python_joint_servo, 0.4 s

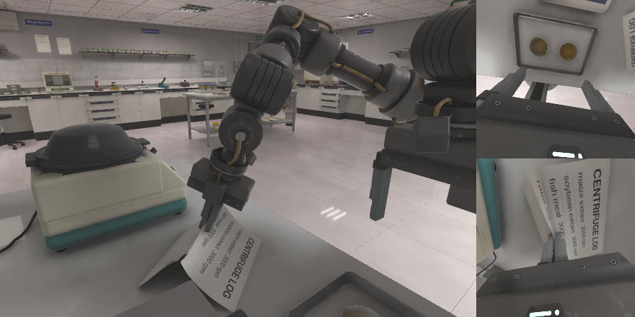R joints -56 147 43 97 -67 5 106, 594 -394 90, 22 -26 -94, -62 70 -34, 2. L joints 141 -15 -123 90 -39 49 -157, 450 -83 192, 0 0 -100, 0 -100 0, 110. Torso joints 647. Camera 791 44 377, -50 -81 -30, -85 53 -1
right.servo_j([-0.978, 2.559, 0.758, 1.695, -1.161, 0.094, 1.843])
right.gripper.move(0.002)
left.servo_j([2.455, -0.268, -2.154, 1.564, -0.679, 0.848, -2.740])
left.gripper.move(0.110)
torso.move(0.647)

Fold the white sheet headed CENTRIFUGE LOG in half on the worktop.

right.servo_j([-0.899, 2.545, 0.725, 1.846, -1.124, -0.139, 1.751])
right.gripper.move(0.003)
left.servo_j([2.455, -0.268, -2.154, 1.565, -0.679, 0.847, -2.739])
